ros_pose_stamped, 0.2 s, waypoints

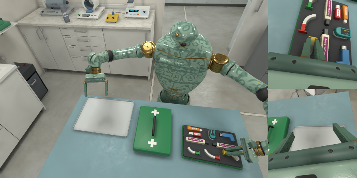R 612 -393 242, 70 32 -64, 42 -91 0, 110. L 583 390 53, 13 -74 -66, -98 -18 0, 11. Base. Camera 1100 92 931, -63 -30 -72, -39 92 -4
right_pose: {position: {x: 0.6119, y: -0.3934, z: 0.2416}, orientation: {x: -0.883, y: -0.197, z: -0.416, w: 0.091}}
right_gripper: {position: 0.1100}
left_pose: {position: {x: 0.5828, y: 0.3900, z: 0.0534}, orientation: {x: 0.699, y: -0.585, z: 0.315, w: 0.265}}
left_gripper: {position: 0.0112}
base: {forward: 0.0000, left: 0.0000, turn_left: 0.000}

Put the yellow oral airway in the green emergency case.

right_pose: {position: {x: 0.6112, y: -0.3935, z: 0.2408}, orientation: {x: -0.882, y: -0.196, z: -0.419, w: 0.093}}
left_pose: {position: {x: 0.5828, y: 0.3900, z: 0.0494}, orientation: {x: 0.699, y: -0.585, z: 0.315, w: 0.265}}
left_gripper: {position: 0.0002}
base: {forward: 0.0000, left: 0.0006, turn_left: 0.000}
